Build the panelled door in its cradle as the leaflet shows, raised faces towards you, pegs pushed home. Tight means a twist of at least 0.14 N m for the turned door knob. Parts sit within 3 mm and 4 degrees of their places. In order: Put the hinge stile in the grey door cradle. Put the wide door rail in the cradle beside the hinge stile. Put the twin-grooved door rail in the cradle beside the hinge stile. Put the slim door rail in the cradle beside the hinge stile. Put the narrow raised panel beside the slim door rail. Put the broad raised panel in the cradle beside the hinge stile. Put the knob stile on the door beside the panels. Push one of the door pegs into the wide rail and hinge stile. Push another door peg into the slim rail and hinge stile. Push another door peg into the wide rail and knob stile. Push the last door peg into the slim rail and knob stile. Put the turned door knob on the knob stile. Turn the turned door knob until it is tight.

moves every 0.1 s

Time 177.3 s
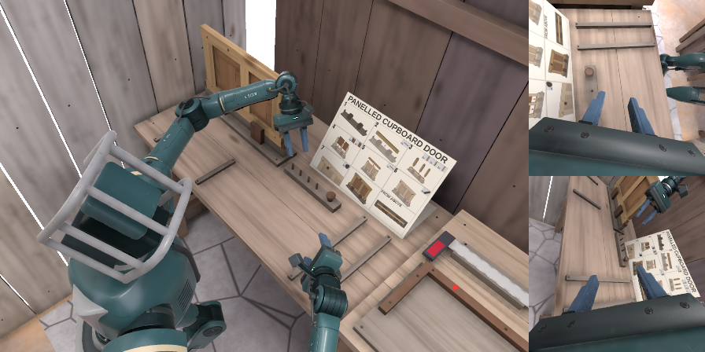C549 R536735393498546589545421542067e516724274 L528739479518587455408499462037e448714495

L502532516515497509500
L502537520519497510500
L500538522521498510500
L500535523522498510500
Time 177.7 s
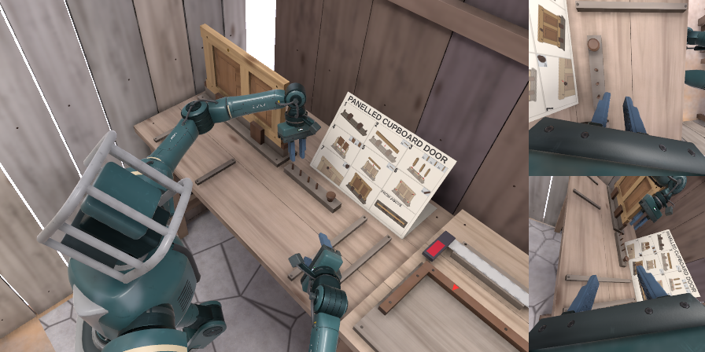C549 R536735393498546589545421542067e516724274 L529752486508597475409496458024e452715494

L499532524522498510500
L499529525522499510500
L499526525523499509500
L499521523522500508500
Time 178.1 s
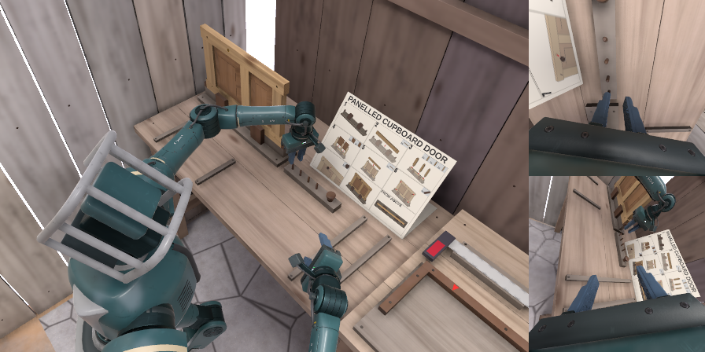C549 R536735393498546589545421542067e516724274 L529767497492599511411497455024e458717491

L499516521519500507500
L499511516514500505500
L499507510509500503500
L499503504505500501500
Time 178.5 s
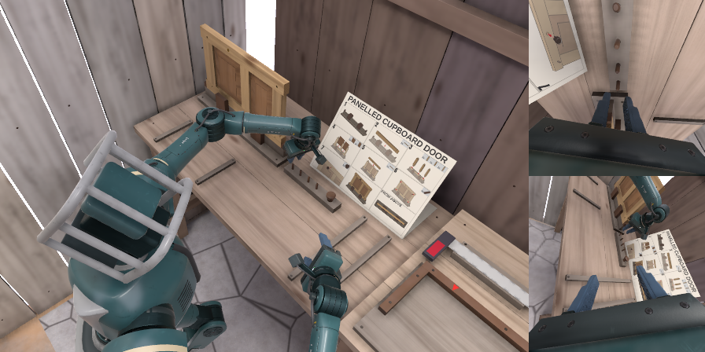C549 R536735393498546589545421542067e516724274 L528772504484593532411500455024e462718489

L500501501
hold
hold
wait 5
L500504501
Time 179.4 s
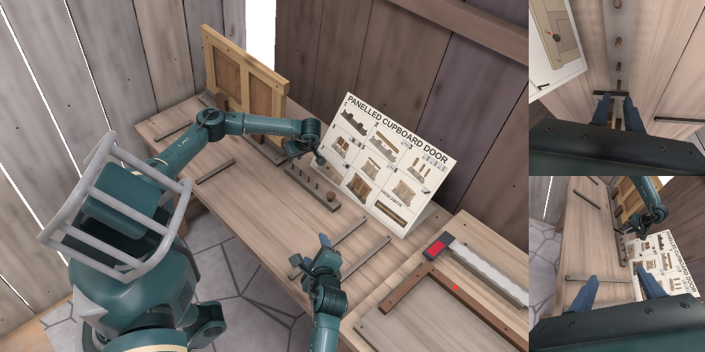C549 R536735393498546589545421542067e516724274 L528772505484593533411501455024e462718489

L499507501
L499512500500501501500
L500516500
L500517500
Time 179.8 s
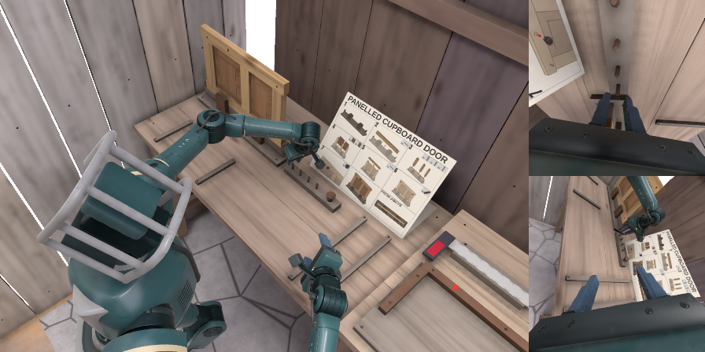C549 R536735393498546589545421542067e516724274 L528777505484593533410500456024e462720489

L499516500
L500512500
L500507500
hold
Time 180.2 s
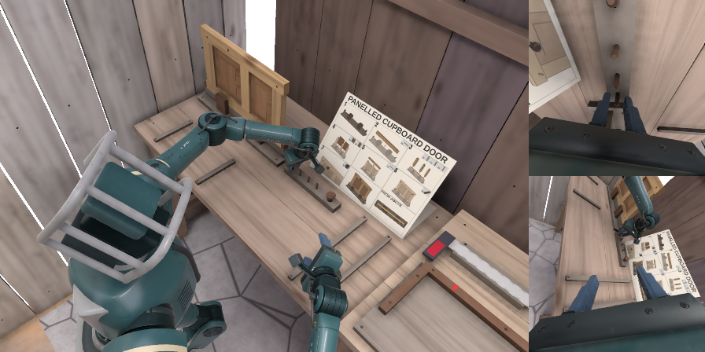C549 R536735393498546589545421542067e516724274 L528782505483593533410500456024e462722488

hold
L500500500
hold
L500500500500500500476
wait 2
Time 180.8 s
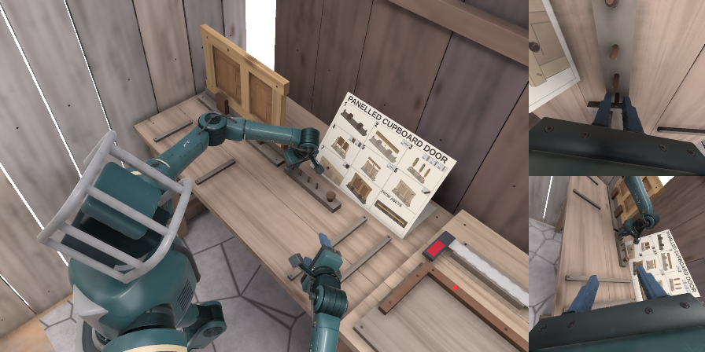C549 R536735393498546589545421542067e516724274 L528782505484593533410500456015e462722489

hold
hold
hold
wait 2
L500497500
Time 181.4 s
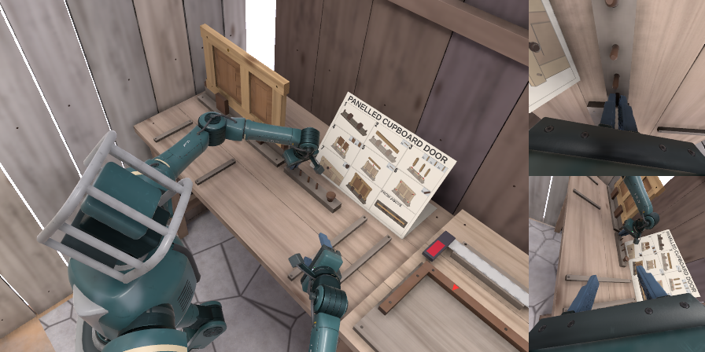C549 R536735393498546589545421542067e516724274 L528782505484593533410500456007e462722489

L500494500
L500487500
L499482500
L496479502500498498500
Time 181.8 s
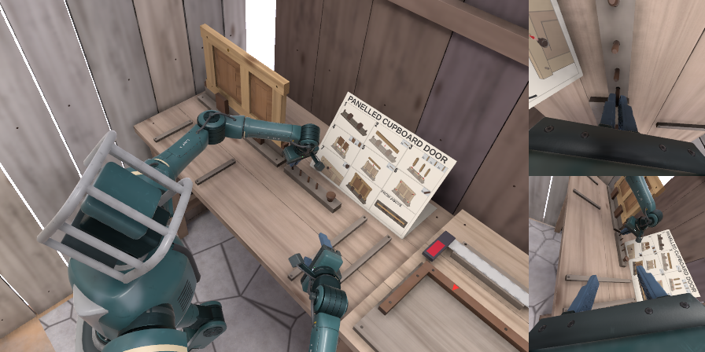C549 R536735393498546589545421542067e516724274 L528777505484593533410500456007e462720489

L490479504499497495500
L481481507499495492500
L473485510500492489500
L464490514500489485500
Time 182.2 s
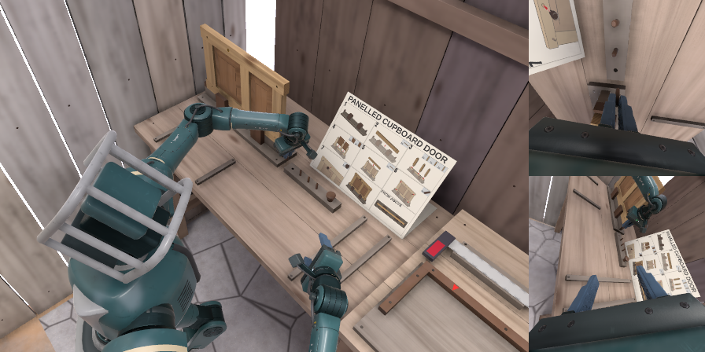C549 R536735393498546589545421542067e516724274 L520769507492594532415510449007e450717495

L457493517499487482500
L451496520499486479500
L448498521499485478500
L447499521499485477500
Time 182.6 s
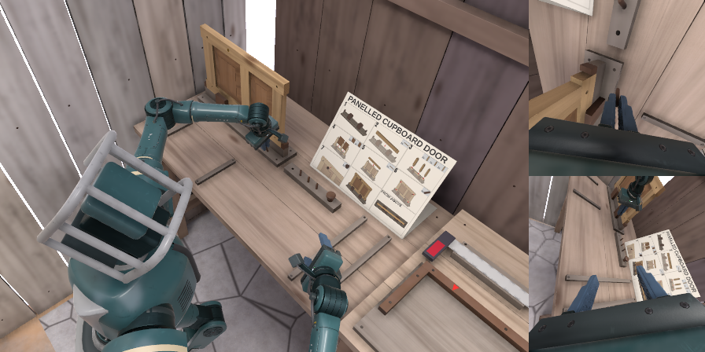C549 R536735393498546589545421542067e516724274 L500767515514594532433533433007e418717500

L446500521499485477500
L447499522499485478500e421495476
L448499525499485478500e428499469
L451499529500485478500e438503466
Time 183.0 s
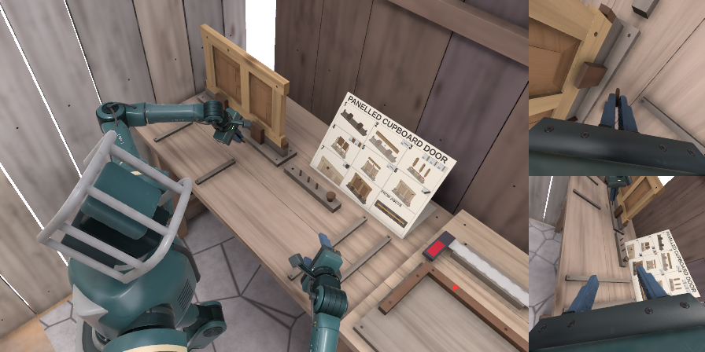C549 R536735393498546589545421542067e516724274 L478766524536586537463549421007e385715490

L454500534500485478500e449505466
L459501541501486478500e463510469
L463502548501486479500e475513477
L467503554502486480500e487516486
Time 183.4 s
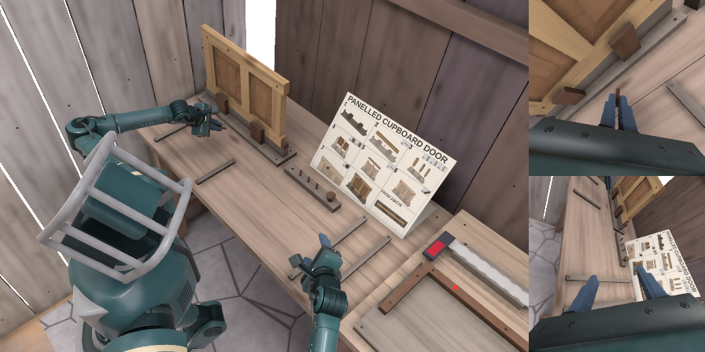C549 R536735393498546589545421542067e516724274 L462767538551573545494556417007e368719477

L470503557502486480500e495517493
L471504559502486480500e501517499
L472504560503487480500e507522504
L476503560503487481500e514531507
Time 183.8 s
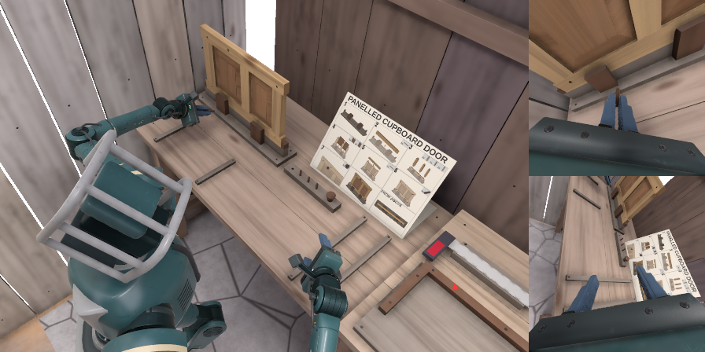C549 R536735393498546589545421542067e515724274 L448768566561552560531554421007e367727476

L480502559502487483500e522537510
L484502556502489484500
L488502551502490486500
L499501537501494491500
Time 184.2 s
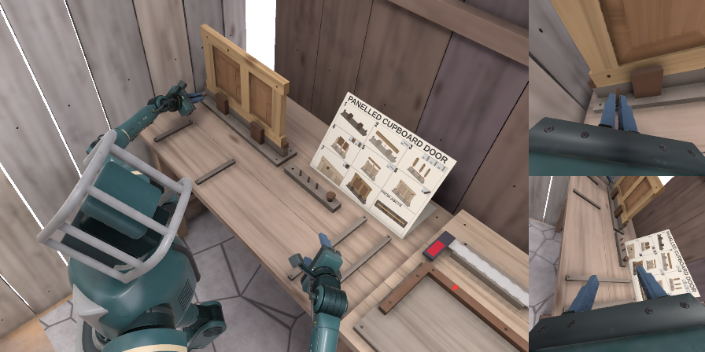C549 R536735393498546589545421542067e516724274 L440769590560536571555545430007e379743481

L509499522
L510498509
hold
L501499500
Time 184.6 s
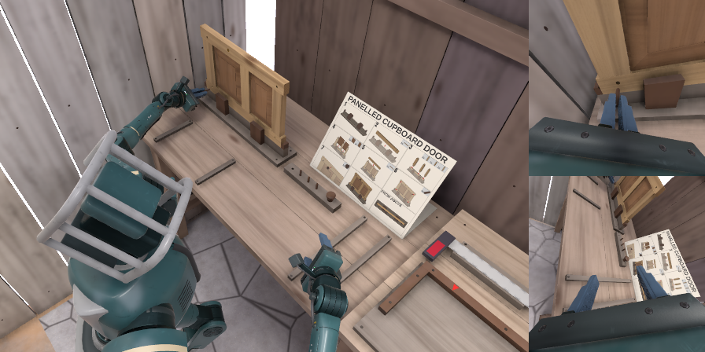C549 R536735393498546589545421542067e516724274 L443769595560534573558544432007e385744485

L501499500500500500500
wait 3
L500500500
hold
hold
L501499501
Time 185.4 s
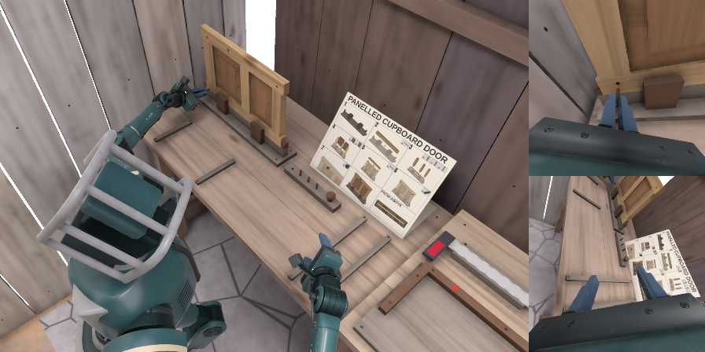C549 R536735393498546589545421542067e516724274 L443769595560534573558544432007e385744485

L502498503
L503498504501501500500
L503499504
L502499502
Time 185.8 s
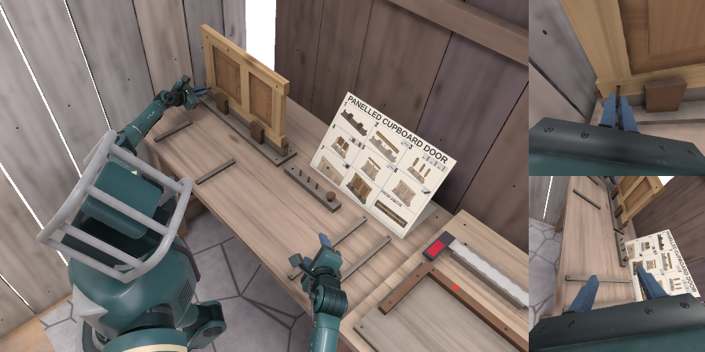C549 R536735393498546589545421542067e516724274 L444768597560533572557545432007e387744486

hold
hold
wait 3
L501500501
L502500502
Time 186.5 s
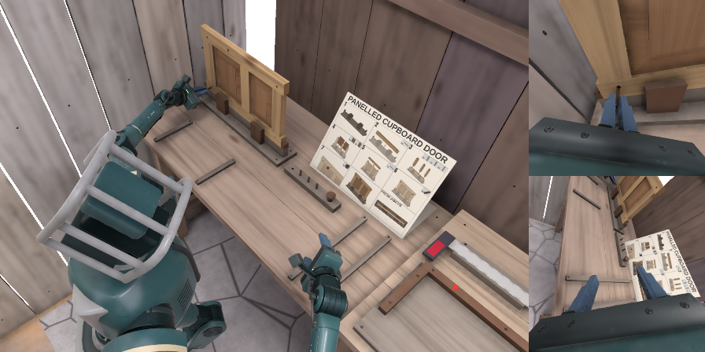C549 R536735393498546589545421542067e516724274 L444768597560533573557545432007e388744486

L504499503500501500500
L504500503
L504500503
L504500503
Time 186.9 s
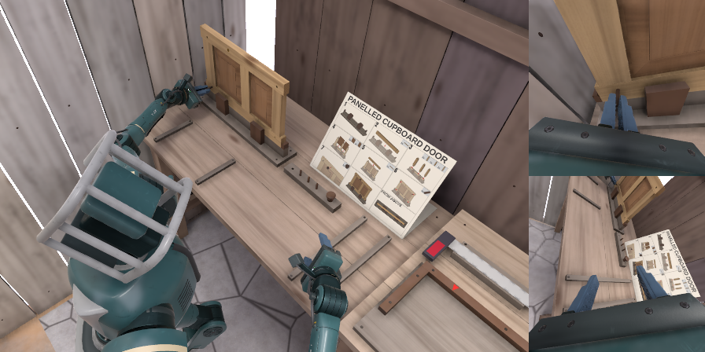C549 R536735393498546589545421542067e516724274 L446768599561533572557545431007e390744487

L505500504
L505500504
L504500504
L504500503
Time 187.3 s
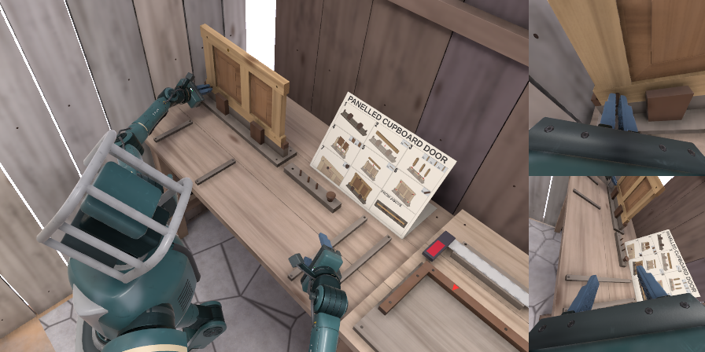C549 R536735393498546589545421542067e516724274 L448768600561533572557545431007e393743489

L504500503
L504500504
L504500504
L504500504
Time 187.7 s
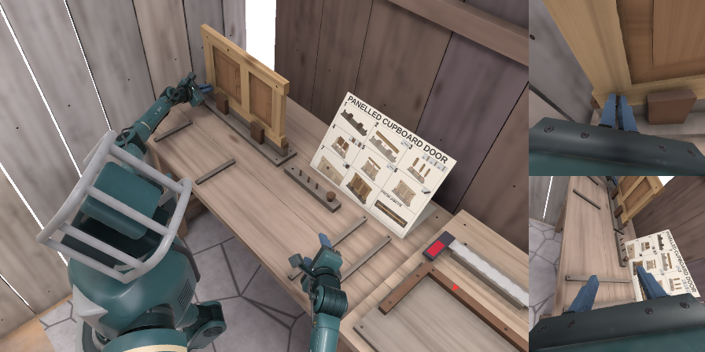C549 R536735393498546589545421542067e516724274 L449768601561533572557545431007e395743490

L505500505
L500501500
L500500500
L500500500500500500500
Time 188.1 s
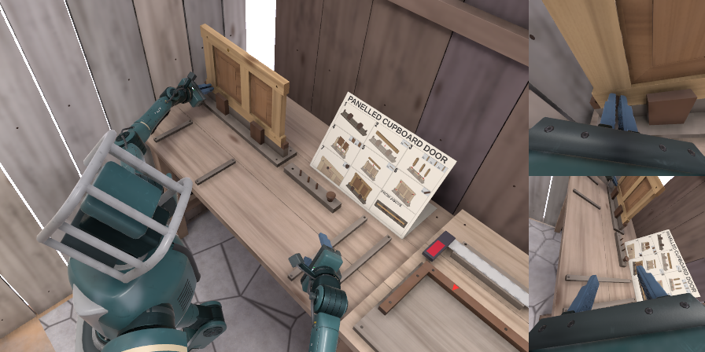C549 R536735393498546589545421542067e516724274 L449768601561533572557545431007e395743490

hold
hold
hold
L501500501500500500519
hold
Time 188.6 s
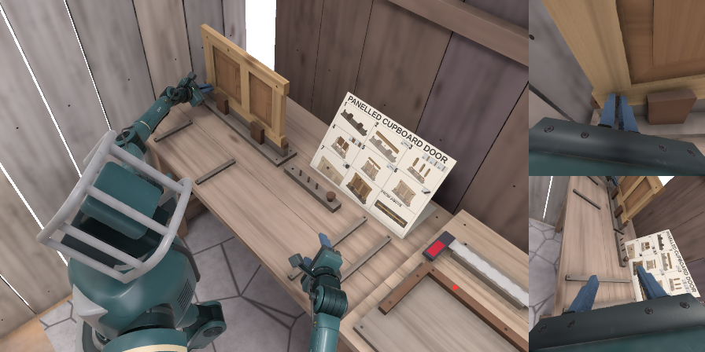C549 R536735393498546589545421542067e516724274 L449768601561534572557545431013e395743490

hold
hold
hold
hold
L500500499
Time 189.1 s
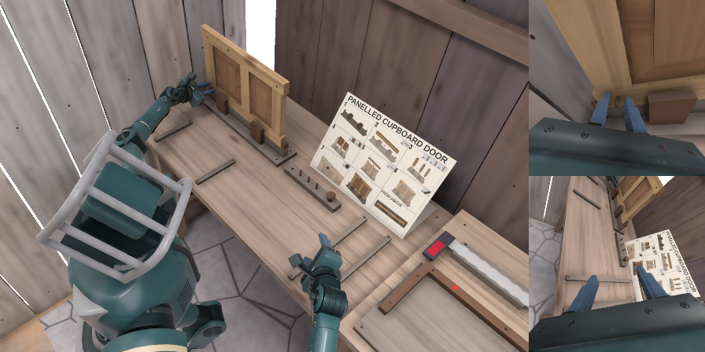C549 R536735393498546589545421542067e516724274 L449768601561534572557545431026e395743490

L498500497
L493501494
L485500488
L478500482
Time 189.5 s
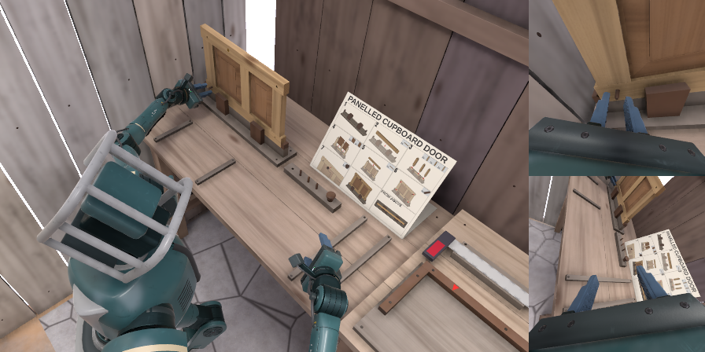C549 R536735393498546589545421542067e516724274 L445768598561534572557545431026e390743488

L475500478
L476500479
L481500484
L488500490
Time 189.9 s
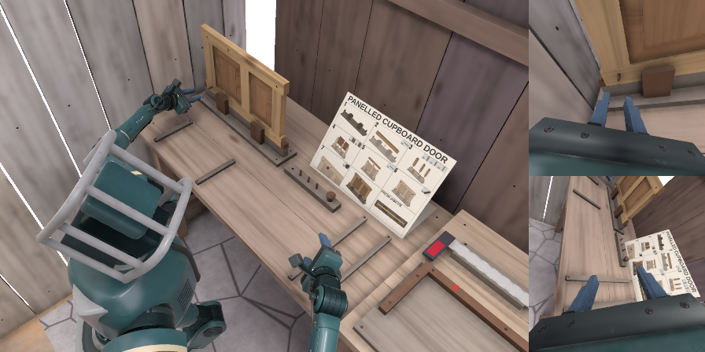C549 R536735393498546589545421542067e516724274 L436768590561534572557545431026e378744480

L495500495
hold
hold
L506501493500502502497
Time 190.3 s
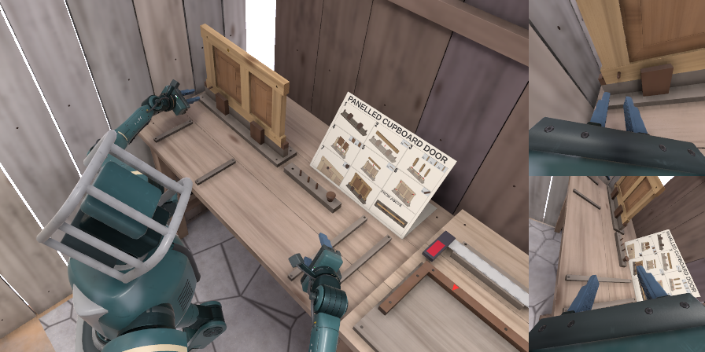C549 R536735393498546589545421542067e516724274 L435768589561534572556545431026e377744478

L513501483500505505497e492495496
L522501469500510510500
L530501456500514514500
L536502448500517516500
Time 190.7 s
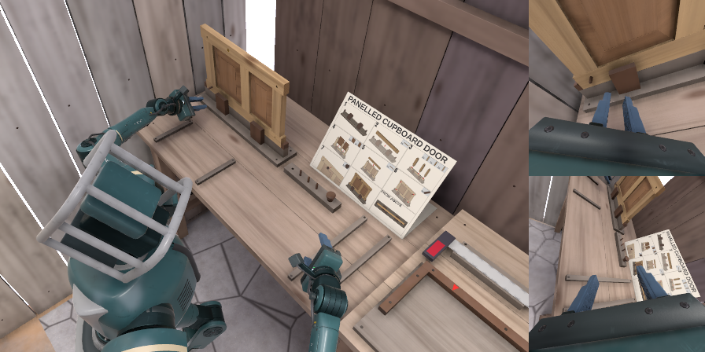C549 R536735393498546589545421542067e516724274 L446769574565544562537553423023e371738476

L538503445500518517500e490471500
L539503445500519517500e495474502
L538502444500519517500e500476505
L538502444499519517500e506478509
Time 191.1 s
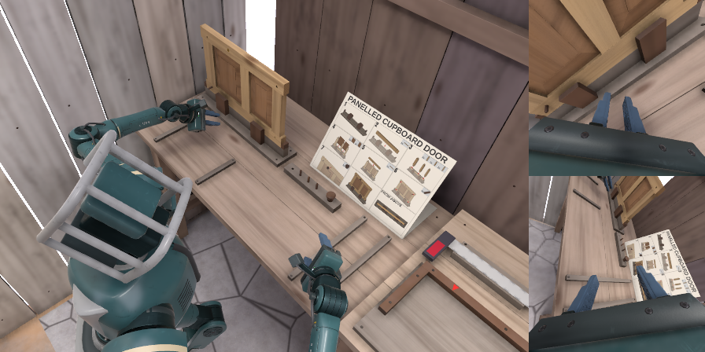C549 R536735393498546589545421542067e516724274 L461770550566561544501558418023e368726477

L537502445499518517500e509481511
L538502446500518518500e515484515
L539502448501518518500e522488519
L541501453501517518500e534490525
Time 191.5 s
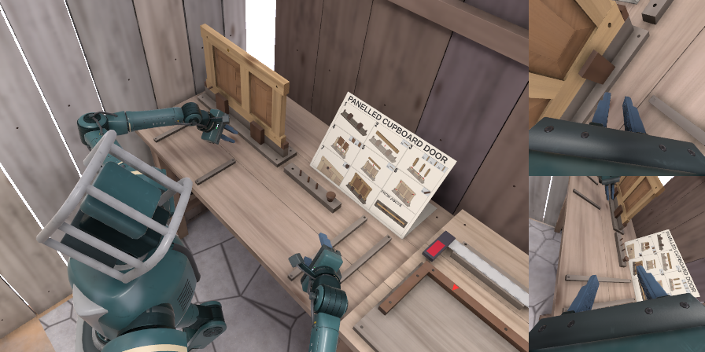C549 R536735393498546589545421542067e516724274 L478771528558577528466554423023e375719483

L543502458501516519500e543494528
L547501463501516520500e557497531
L550501467502516521500
L552501472503515522500
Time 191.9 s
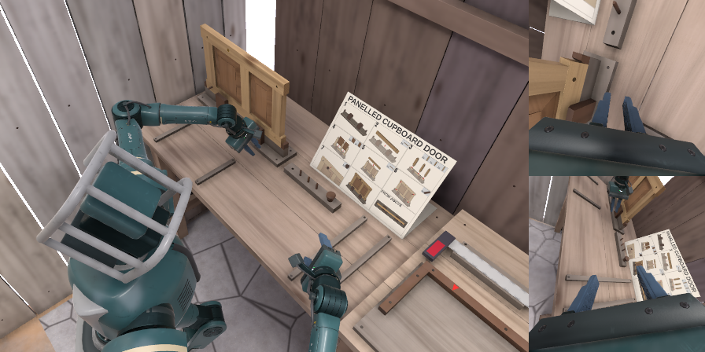C549 R536735393498546589545421542067e516724274 L498772512537591519435540436023e398717496

L554501475503514523500
L555500476503514523500
L555500476504514522500
Re500499500 L554499478504514521500e588494482
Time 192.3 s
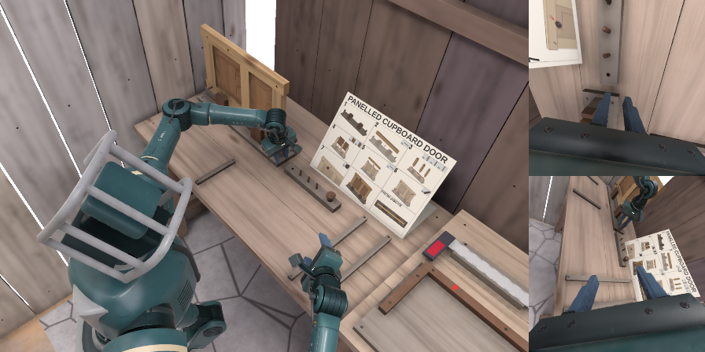C549 R536735393498546589545421542067e516724274 L520772503509598519413517453023e435717499

L550498480504513520500
L537498484503510515500
L523499489502506509500
L511500496501503504500
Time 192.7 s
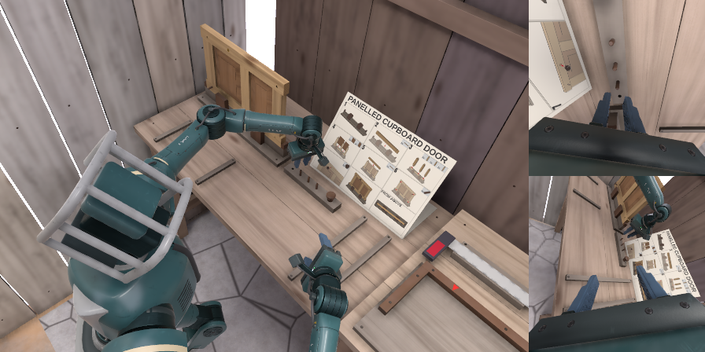C549 R536735393498546589545421542067e516724274 L534772497492597522406501465023e462715489

L504500499
hold
hold
L500503500
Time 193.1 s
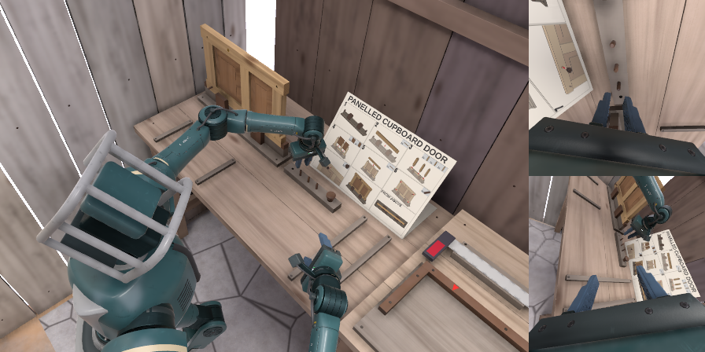C549 R536735393498546589545421542067e516724274 L535772497492597522406500465023e464715488

L500507500
L499513500
L499517500
L500518500
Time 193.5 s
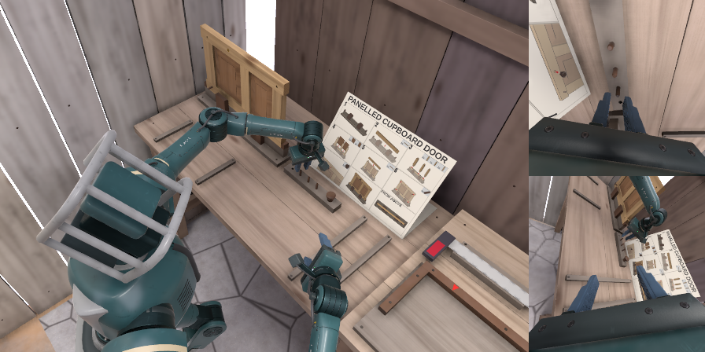C549 R536735393498546589545421542067e516724274 L534777497492597522406500465023e464717488

L500516500
L500511500
L500507500
hold
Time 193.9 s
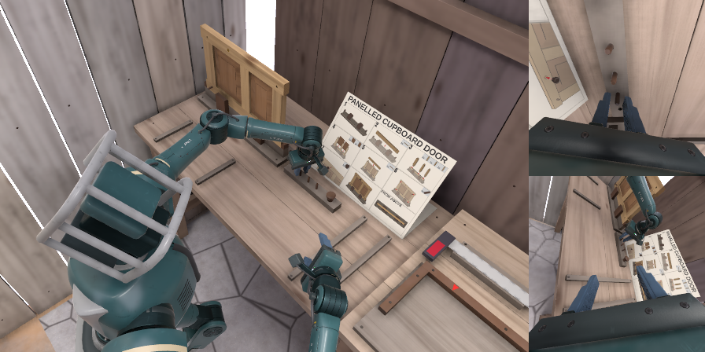C549 R536735393498546589545421542067e516724274 L534782497492597522406500465023e464719488

L500501499
hold
hold
L500500500500500500477
hold
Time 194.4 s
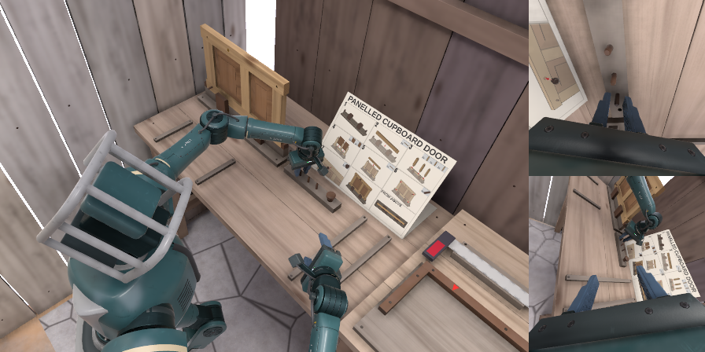C549 R536735393498546589545421542067e516724274 L534782497492597522406500465023e464719488

hold
hold
hold
hold
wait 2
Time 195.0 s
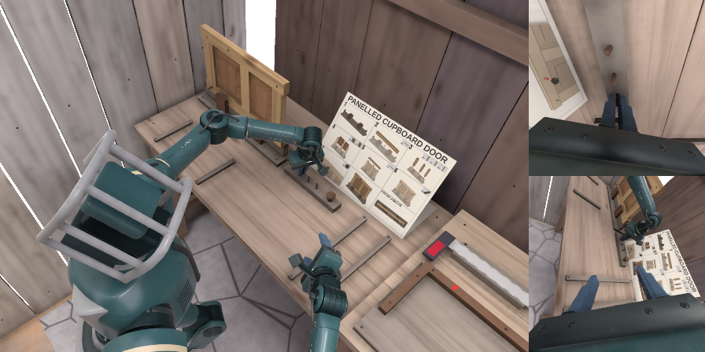C549 R536735393498546589545421542067e516724274 L534782497492597522406500465007e464719488

L500497500
L500494500
L500487500
L499482500
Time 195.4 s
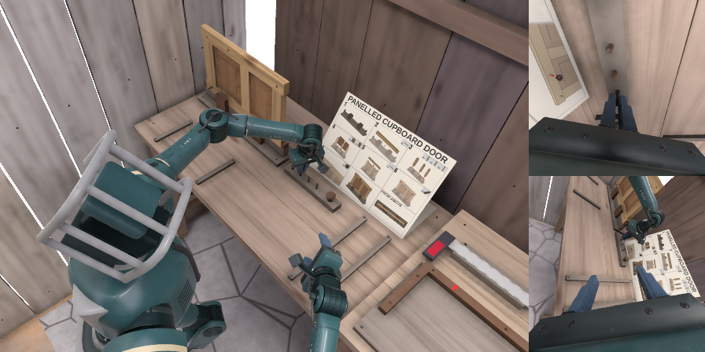C549 R536735393498546589545421542067e516724274 L534779497492597522406501465007e464718488

L497479500499499498500
L494480500497498496500
L489483500495496493500
L484486500493494490500
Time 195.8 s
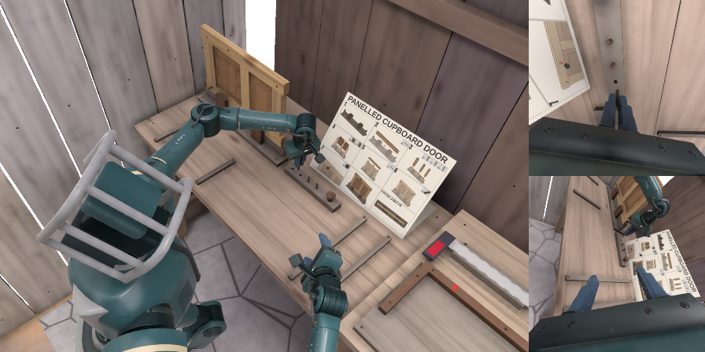C549 R536735393498546589545421542067e516724274 L531770497499599517408506461007e458715491

L478490500491492486500
L475494499489491483500
L472499499487489481500
L470501499487488479500
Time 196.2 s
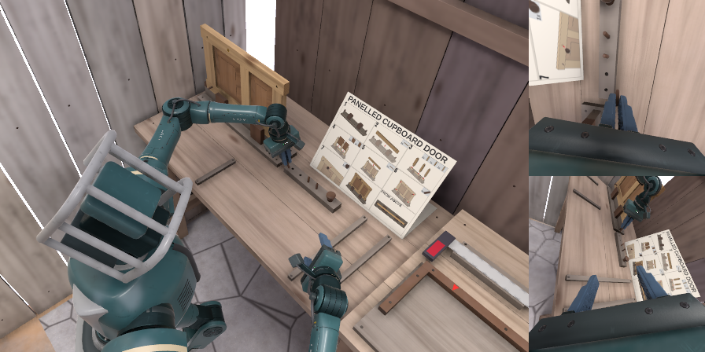C549 R536735393498546589545421542067e515724274 L522768496520598505416519449007e436716499

L469502500486489479500
L469500500486489479500
L469500500486489479500
L468500500486489479500
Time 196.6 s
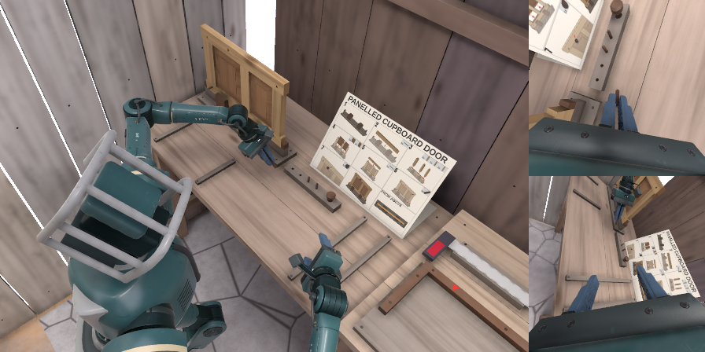C549 R536735393498546589545421542067e516724274 L507768496553584491437531429007e406716498

L468499501486489479500e438498481
L469499501487488479500e443501477
L473498503488487480500e451504476
Re500498500 L477498505488486481500e460508476
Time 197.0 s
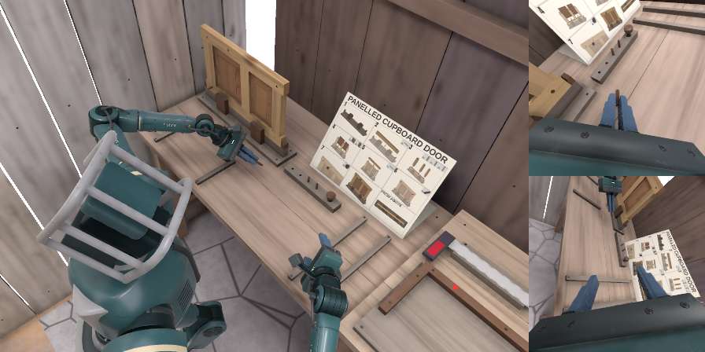C549 R536735393498546589545421542067e516724274 L494767497577563489462532413007e382716488

L484500508489484482500e468513478
L491500510490482484500
L498500513491480486500
L503500514492479488500
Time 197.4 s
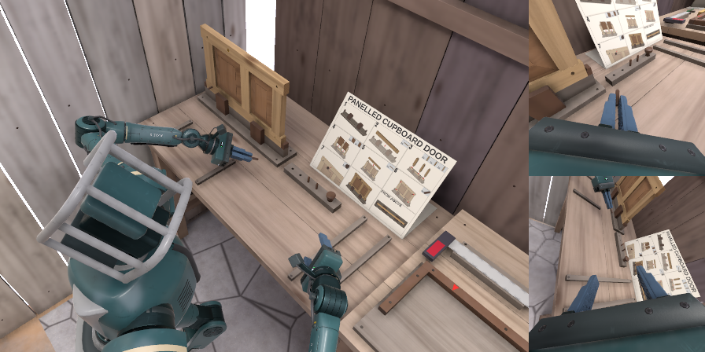C549 R536735393498546589545421542067e516724274 L491767501590543505494524403007e372720481

L507500515493479489500
L509500514494479490500e525469517
L509501515493478491500
L509502517493476491500
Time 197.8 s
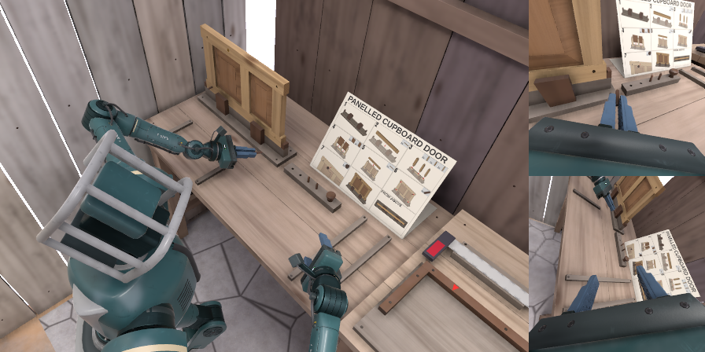C549 R536735393498546589545421542067e516723274 L494767507591533526523513404007e381710487

L510502519493477490500
L511502521493478491500
L513501521494479491500
L514501520495480492500
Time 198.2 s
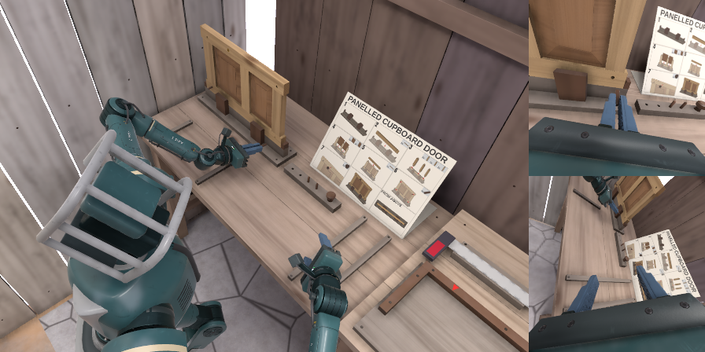C549 R536735393498546589545421542067e516724274 L500768516580525554557497418007e392713493

L514501518496485494500
L515500516
L511499510
L506499504
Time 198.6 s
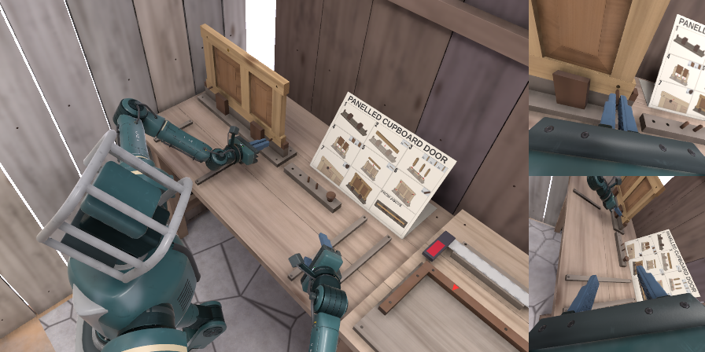C549 R536735393498546589545421542067e515724274 L505769522576523561564493424007e400716496

hold
L500500500
hold
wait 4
L502500501
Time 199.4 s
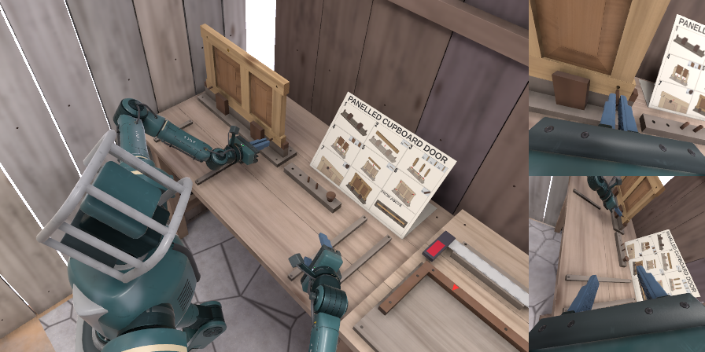C549 R536735393498546589545421542067e516724274 L505769522576523561564493424007e400716496

L503500502499500500500
L504500503
L504500503
L505500503
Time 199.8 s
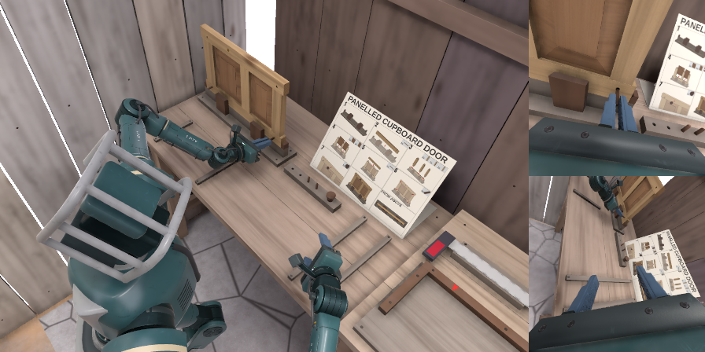C549 R536735393498546589545421542067e516724274 L506769523576524561564492424007e401716497

L504500503
L504500503
L504500503
L504500503
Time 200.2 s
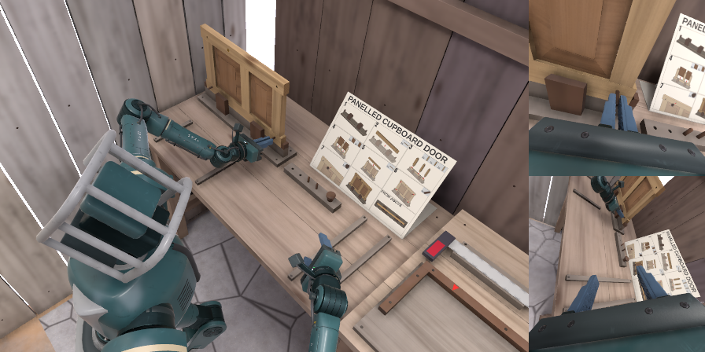C549 R536735393498546589545421542067e516724274 L508769525575524561564492424007e402717497

L504500503
L504500503
L504500504
L505500504
